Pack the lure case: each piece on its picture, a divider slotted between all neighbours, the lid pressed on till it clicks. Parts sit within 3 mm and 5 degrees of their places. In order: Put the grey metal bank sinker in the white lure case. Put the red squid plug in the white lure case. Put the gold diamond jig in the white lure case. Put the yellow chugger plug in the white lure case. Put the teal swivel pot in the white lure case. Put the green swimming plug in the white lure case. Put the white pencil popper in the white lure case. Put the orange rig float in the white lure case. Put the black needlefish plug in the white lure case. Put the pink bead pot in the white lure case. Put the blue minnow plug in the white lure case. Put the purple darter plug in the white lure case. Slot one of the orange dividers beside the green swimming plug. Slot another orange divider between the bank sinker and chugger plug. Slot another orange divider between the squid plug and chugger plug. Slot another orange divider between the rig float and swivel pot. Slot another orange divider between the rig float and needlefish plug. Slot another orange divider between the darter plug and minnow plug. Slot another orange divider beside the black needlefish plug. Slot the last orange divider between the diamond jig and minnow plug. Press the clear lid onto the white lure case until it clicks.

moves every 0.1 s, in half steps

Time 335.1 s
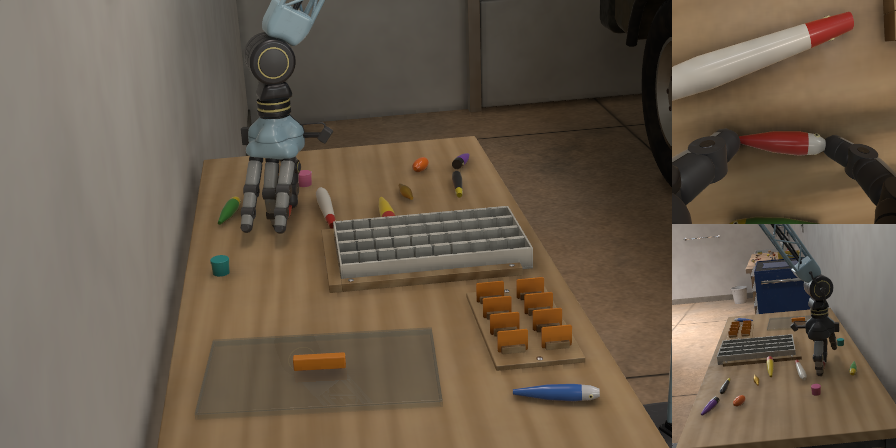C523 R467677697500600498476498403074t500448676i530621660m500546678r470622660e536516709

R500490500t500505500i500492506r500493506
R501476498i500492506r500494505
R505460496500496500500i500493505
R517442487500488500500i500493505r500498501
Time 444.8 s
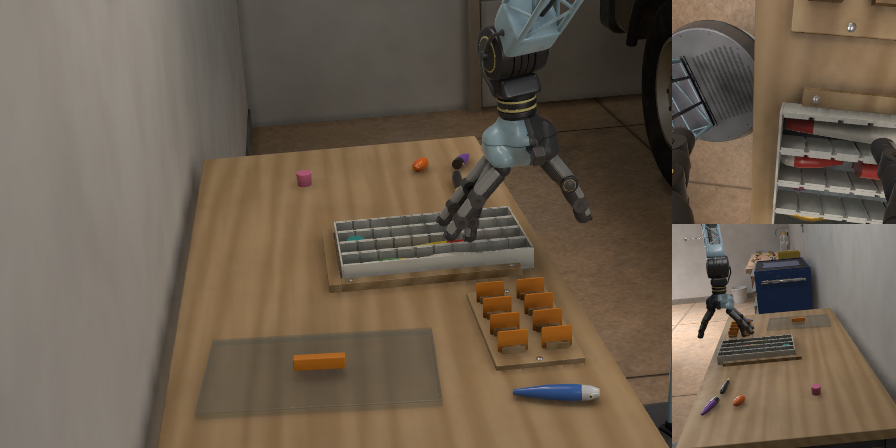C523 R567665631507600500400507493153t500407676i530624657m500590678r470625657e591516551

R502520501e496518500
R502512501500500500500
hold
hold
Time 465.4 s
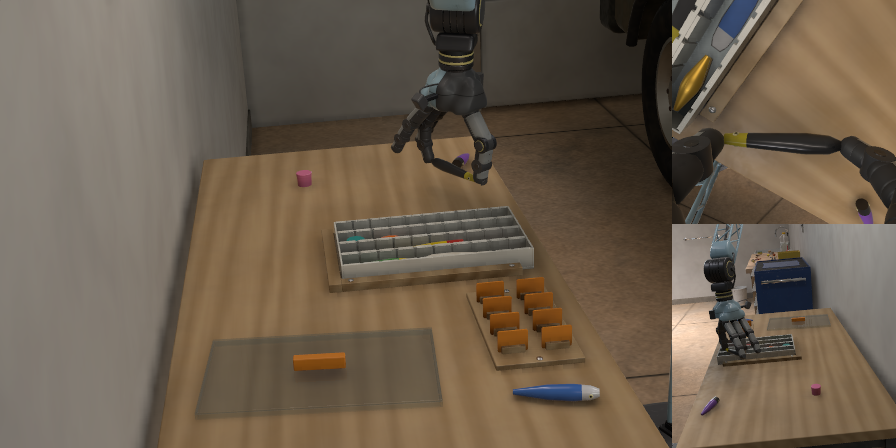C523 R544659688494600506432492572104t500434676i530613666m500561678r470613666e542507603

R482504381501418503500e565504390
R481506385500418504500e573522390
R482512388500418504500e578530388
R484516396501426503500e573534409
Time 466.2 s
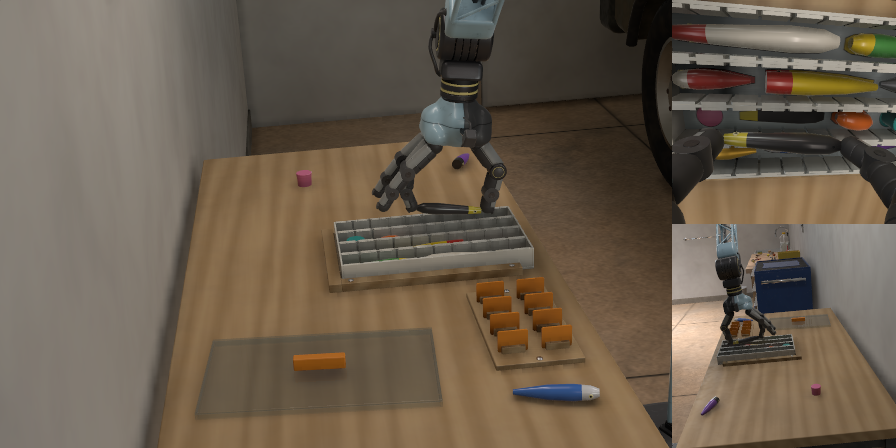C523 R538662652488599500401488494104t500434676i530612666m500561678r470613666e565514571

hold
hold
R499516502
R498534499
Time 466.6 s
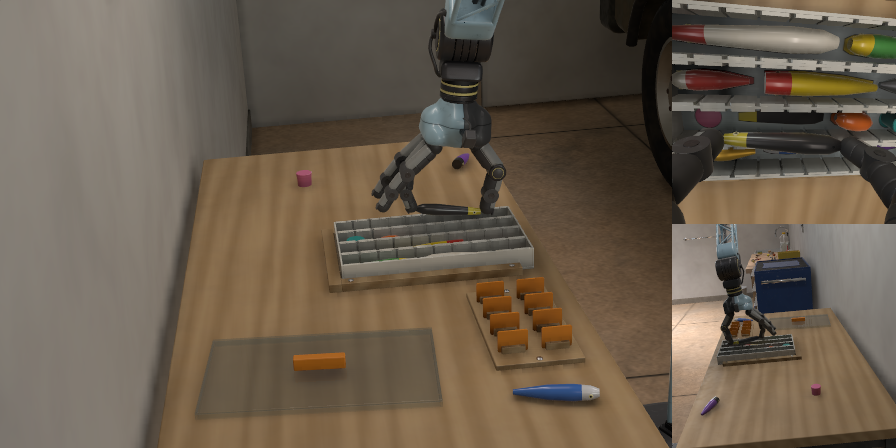C523 R538663652488599499401488494104t500434676i530612666m500561678r470613666e565515571

R498544499499500502500
R499540502e495544497
R499534502
R500528500
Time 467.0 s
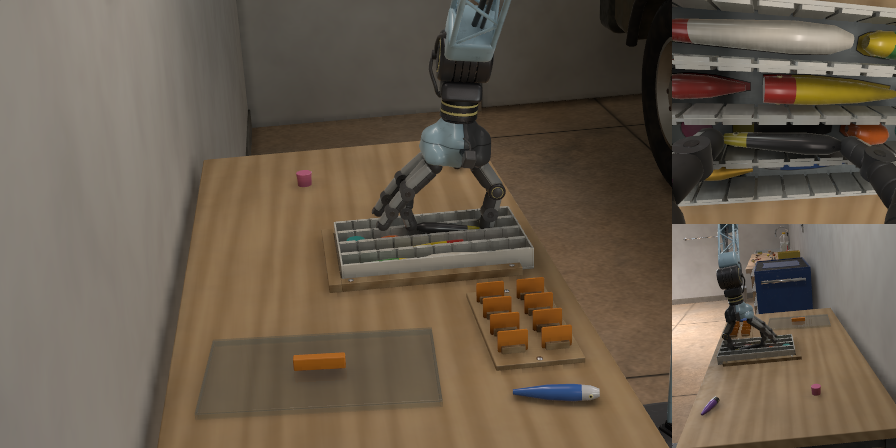C523 R538672652487599499401487494104t500434676i530612666m500561678r470613666e563523571

R500518500
R500510500
R500504500
hold
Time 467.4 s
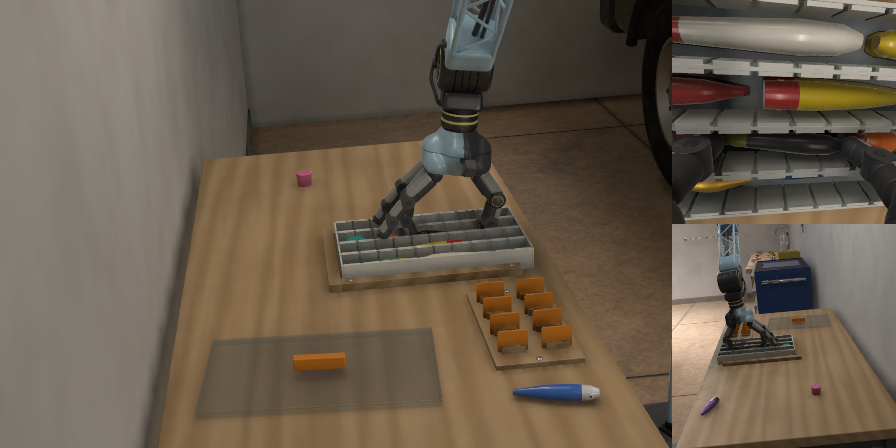C523 R538675652487599499401487494104t500434676i530612666m500561678r470613666e563526571

hold
hold
R500502500
R500504500
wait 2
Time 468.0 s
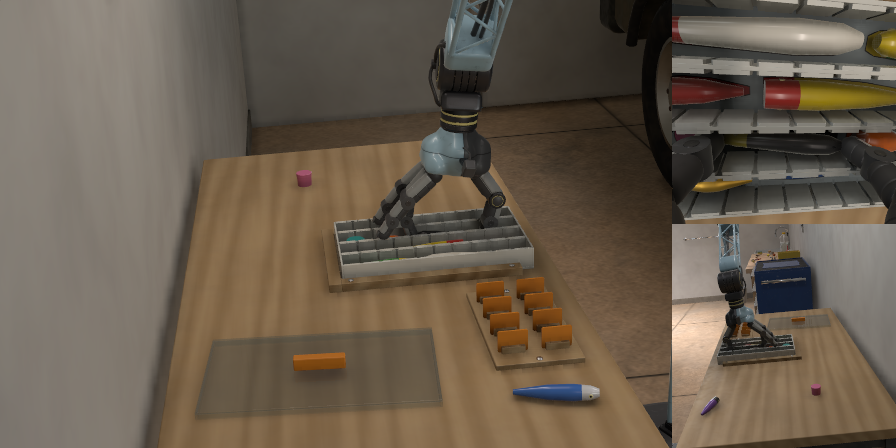C523 R538675652488599499401488494104t500434676i530612666m500562678r470613666e562525571

hold
R500500500t500502500m500498500
R500498500t500501500m500499500
R500496500t500499500m500501500
R500496500501500503500
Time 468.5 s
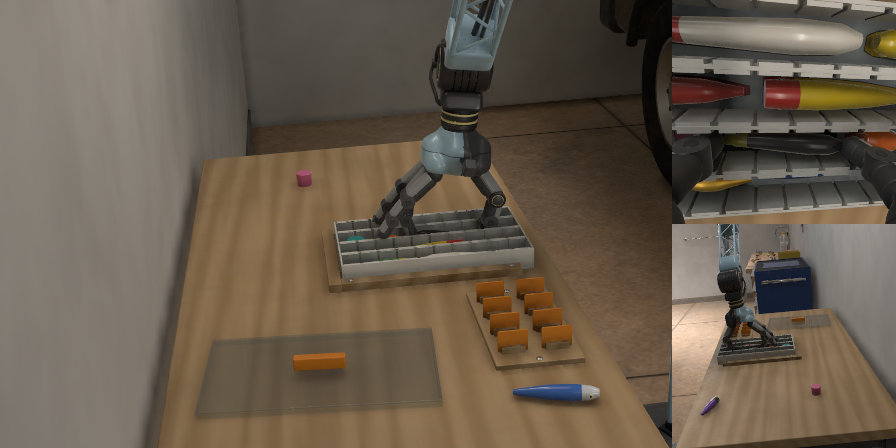C523 R538674652487599499401487494106t500434676i530612666m500563678r470613666e563525571

R502494501501500506500t500498500m500501500
R502490501499500509500t500497500i500503498m500503500r500503498
R494492499i500507495m500504500r500507495
R486500501i500509493r500509494e502506497
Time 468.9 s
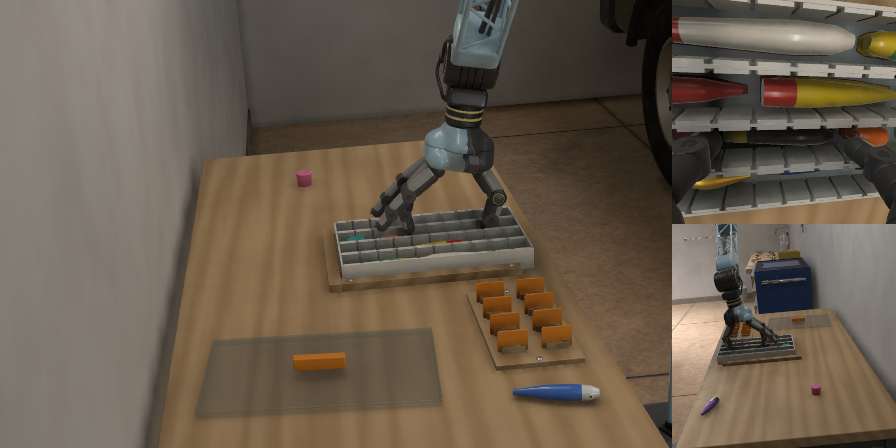C523 R537673652483599499402483494111t500431676i530617663m500565678r470617663e564526570

R486504501i500508494r500508494e501508498
R496502500i500505496e501504498
Ri500503498e500498500
Ri500501499r500501499
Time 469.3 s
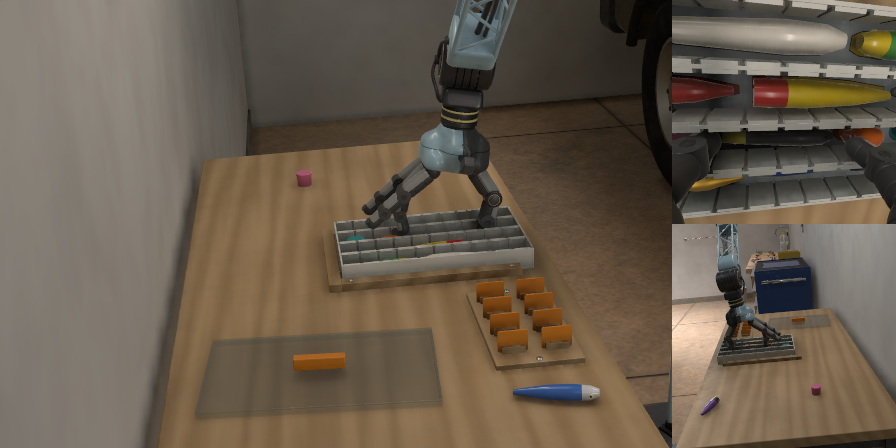C523 R536673652483599499402483494112t500431676i530624658m500566678r470623658e564526570

R500498500i500501499r500501499
R500488500i500501499r500501499
R502474501r500501499
R502454504498500499500
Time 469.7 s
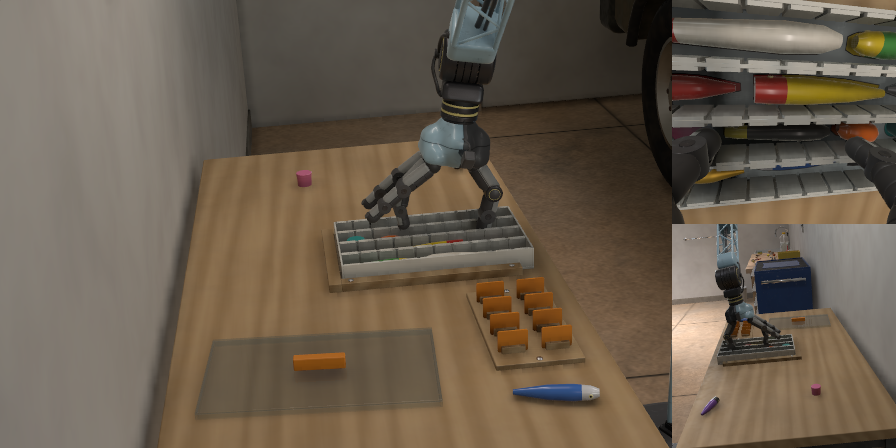C523 R536670652483599499402483494112t500431676i530624657m500566678r470624657e565524570

R500440507495500497500e491440518
R497444517486500492500
R495462527478500486500e435456580
R490486539470498479500e418494595
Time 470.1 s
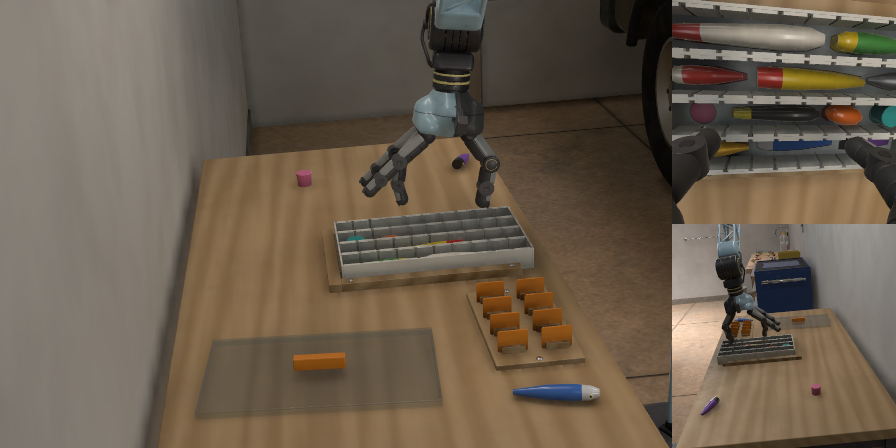C523 R536660656489599488401489495112t500431676i530624657m500566678r470624657e558513578

R488506542469496478500e414520605
R493514534474496482500e429526597
R493512524480498487500e450518570
R497508512e474514538
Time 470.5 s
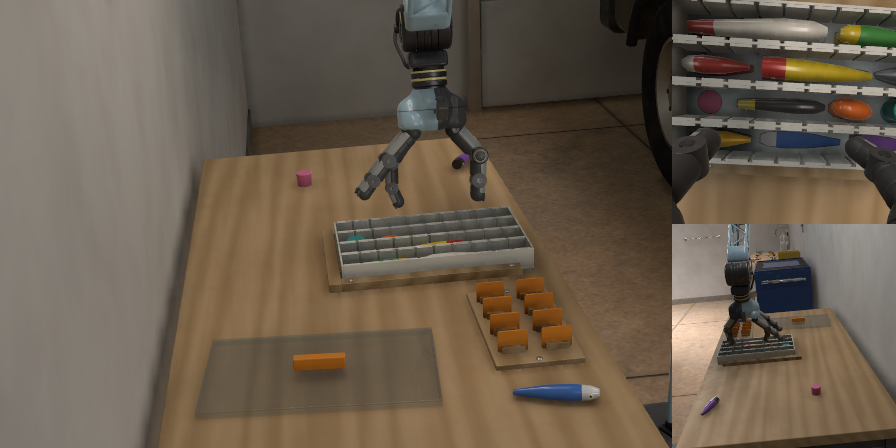C523 R534662662501596472400500494112t500431676i530624657m500566678r470624657e544516596

hold
hold
hold
R510500495506500499500
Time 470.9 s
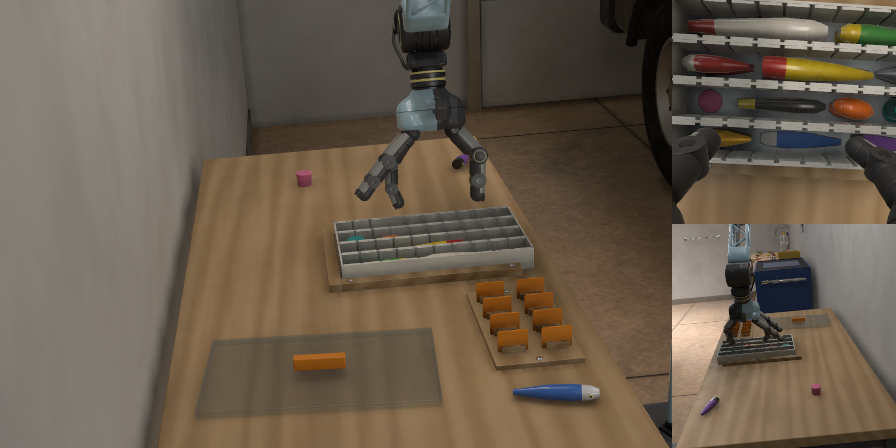C523 R534662662501596471400500494112t500431676i530624657m500566678r470624657e543517598

R523502486514500497500t500496500m500504500
R542502470525498494500t500493500m500508500e546470441
R555506461534498495500t500490500m500510500e557446434
R555512461534498495500t500489500m500511500e557450439
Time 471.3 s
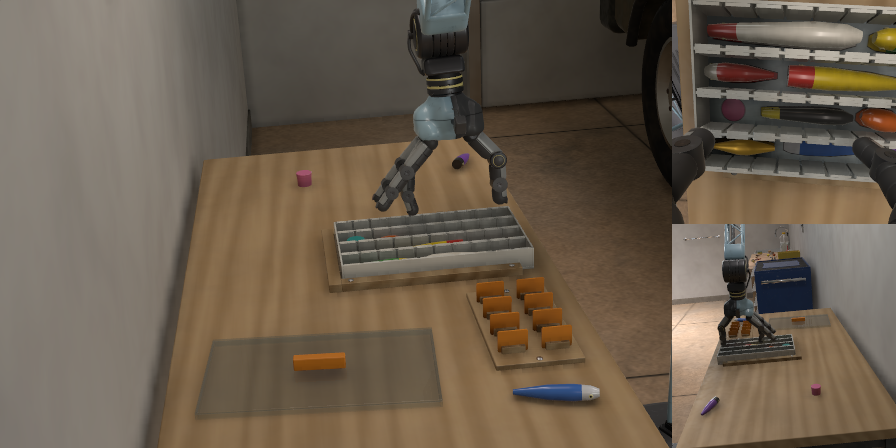C523 R543663656505599489400504494128t500424676i530624657m500575678r470624657e551511587

R547520470529500494500t500489500m500511500e551482440
R528524482519500495500t500488500m500511500e534508455
R514522492t500490500m500510500e515516476
R503514499503500499500e503514495
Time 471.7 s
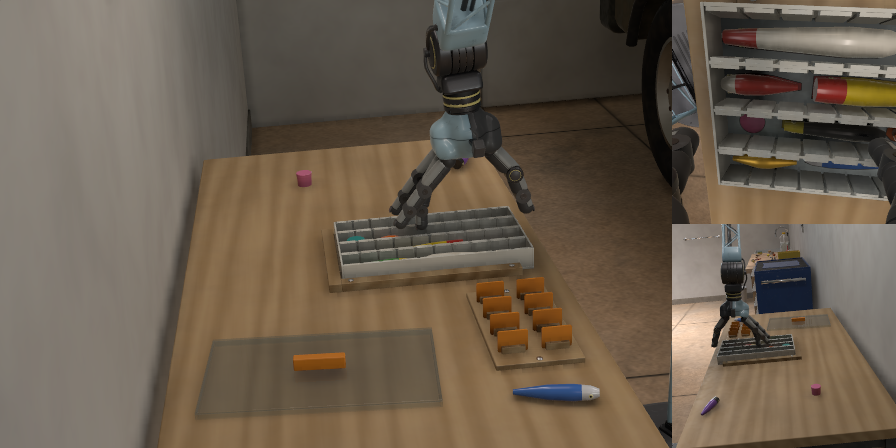C523 R549668653507600500400507494153t500410676i530624657m500590678r470624657e558511579

Rt500496500e500506500
hold
hold
R500510500
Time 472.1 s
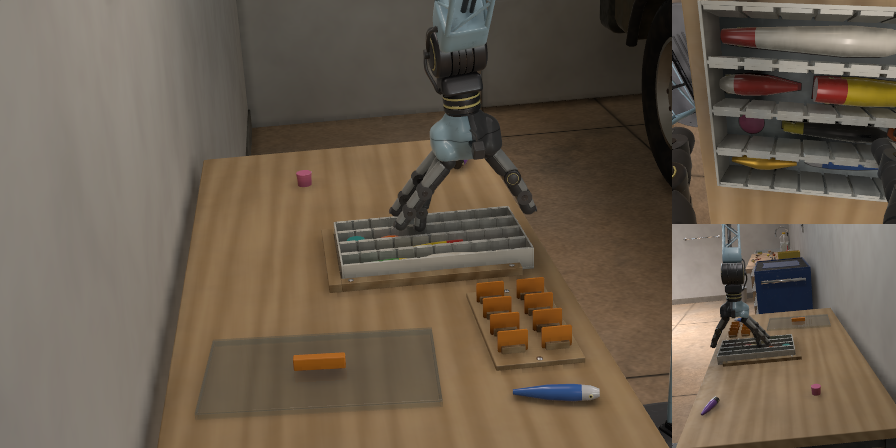C523 R548668653507600500400507495153t500407676i530624657m500591678r470624657e558511579

R501518498
R501518498500498500500
R500510500
R500504500
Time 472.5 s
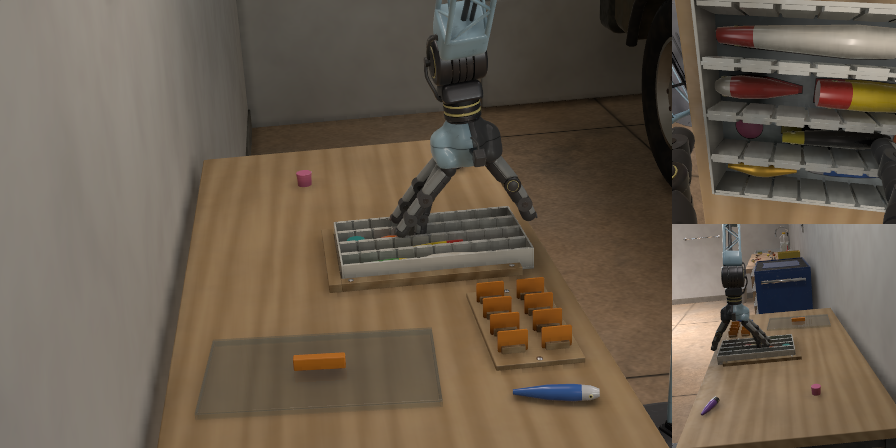C523 R549671653507600500400507494153t500407676i530624657m500591678r470624657e557514579

hold
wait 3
R500502500m500499501
hold
hold
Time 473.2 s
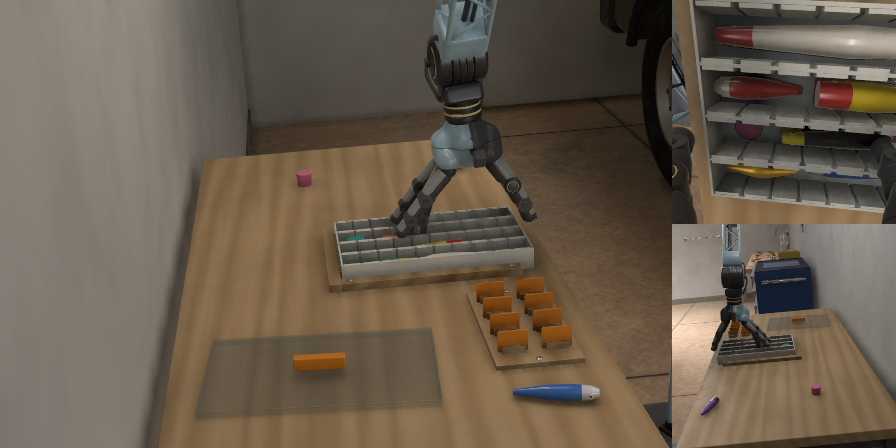C523 R549671653507600500400507494153t500407676i530624657m500591678r470624657e557514579

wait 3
R502502501
hold
Rm500498500
R500500500
R502496501
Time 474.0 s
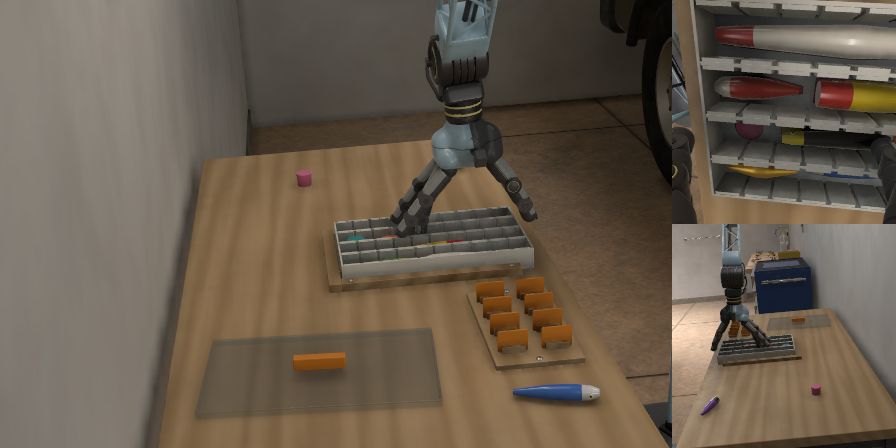C523 R549671653507600500400507494153t500407676i530624657m500590678r470624657e557515578

R502490501
R499482502
R496474502m500501500
R487464510492500502500
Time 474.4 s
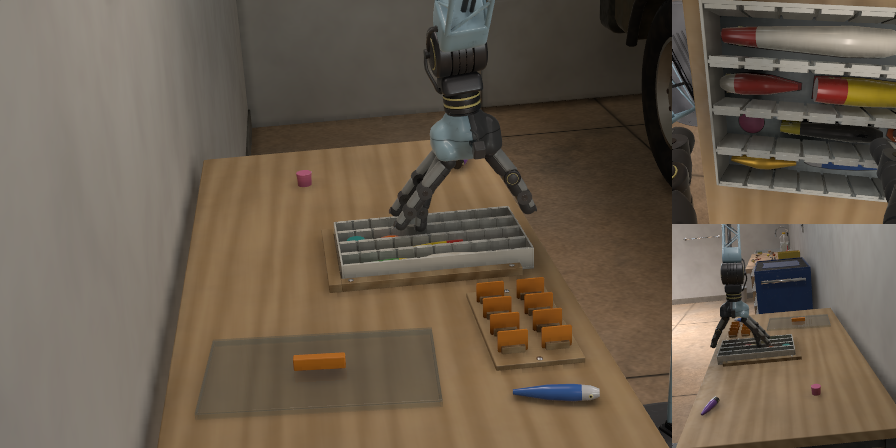C523 R548667653507600500400507494153t500407676i530624657m500590678r470624657e558511579

R473462521482500503500e467472546
R452474536469502504500e445512567
R441490543462502505500e433548578
R448496539466502505500e438544577
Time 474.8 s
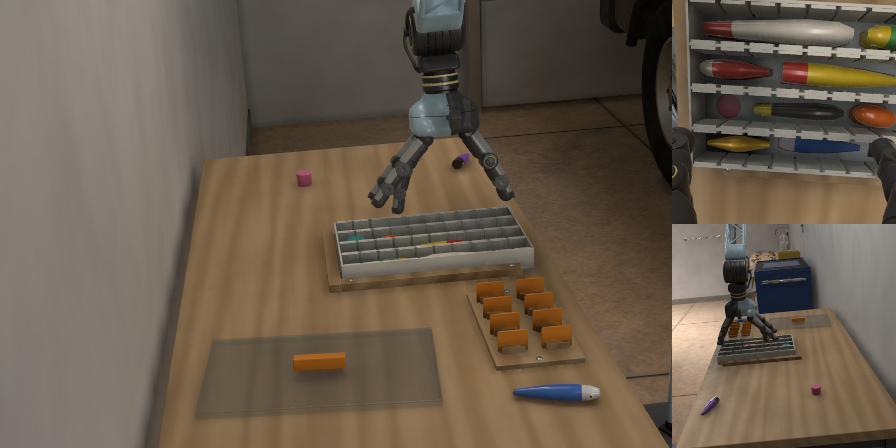C523 R538662660504598479400502493153t500407676i530624657m500591678r470624657e548512591

R464498527476502504500
R482498515486502503500
hold
hold
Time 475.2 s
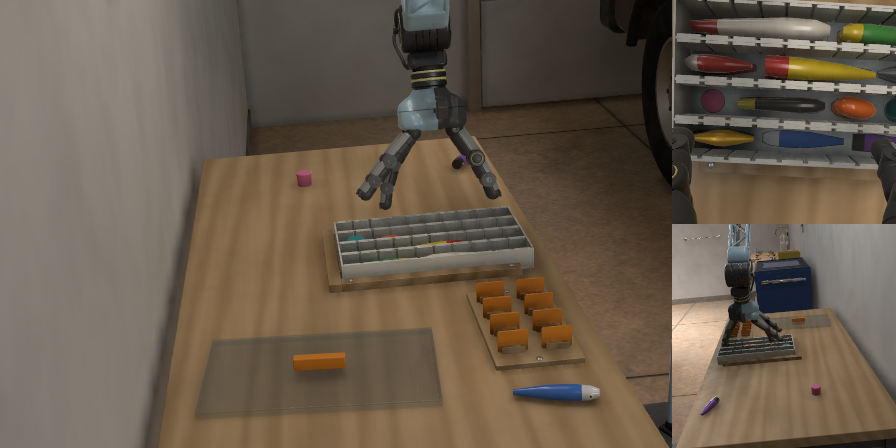C523 R535662662502596471400500494153t500407676i530624657m500591678r470624657e542515600

hold
R492496509502494501500t500502500m500498500
R481494523503486502500t500505500m500495500
R462490547504474500500t500508500m500492500
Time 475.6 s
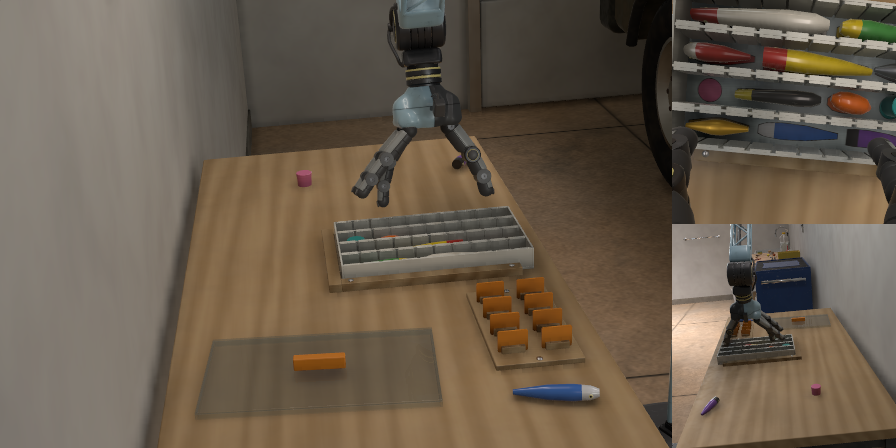C523 R533661665503596472401499487153t500411676i530624657m500587678r470624657e542515601

R447488566506462501500t500510500m500490500e485520521
R435488582510454504500t500510500m500490500e483530525
R432494587509450505500t500509499m500490499e480534528
R429496588509448505500t500507499m500490499
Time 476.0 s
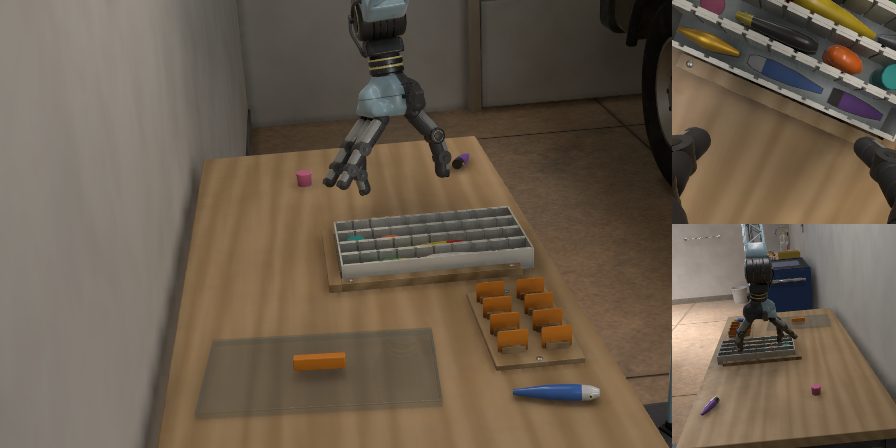C523 R520659682509597480411499455128t500423676i530624657m500573678r470624657e538520606

R430500591507448507500t500506500m500489500
R430500591508448510500t500506500m500489500
R430500591508448510500t500507500m500489501
R430500591506448509500t500508499m500489500e479530553
